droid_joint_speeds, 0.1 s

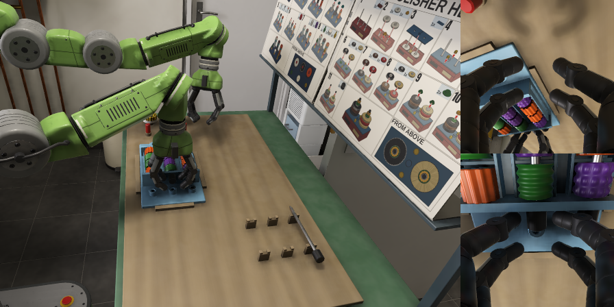R joints -20 0 68 40 52 -137 72, 525 -33 56, 0 0 -100, 100 0 0, 30, tips 19 -23 146, 18 23 147, -18 23 146, -18 -23 147. L joints 6 42 29 35 74 -148 -144, 641 201 110, -10 -24 -97, 92 -39 0, 28, tips 18 22 147, 18 -22 146, -18 -22 147, -18 22 146. Torso joints 723. Base. Camera 460 -701 582, 25 80 -54, 97 -24 9

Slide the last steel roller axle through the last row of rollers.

[0.08, -0.11, 0.26, 0.14, 0.02, -0.10, -0.03, 0.76, 0.000, 0.000, 0.000, 0.000, 0.000, 0.000, 0.000, 0.000, 0.000, 0.000, 0.000, 0.000, 0.00, 0.00, 0.00, 0.00, 0.00, 0.00, 0.00, 0.78, 0.000, 0.000, 0.000, 0.000, 0.000, 0.000, 0.000, 0.000, 0.000, 0.000, 0.000, 0.000, -0.001, 0.000, 0.000, 0.00]
